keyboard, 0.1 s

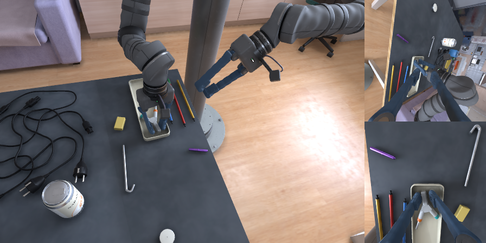R -41 587 409, 0 100 -8, -87 -3 -49, 23. L 95 420 428, -70 66 -27, -61 -75 -25, 30. Camera 608, 6 80 59, 100 -8 0

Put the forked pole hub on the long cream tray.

R> r10 w1 L> x1
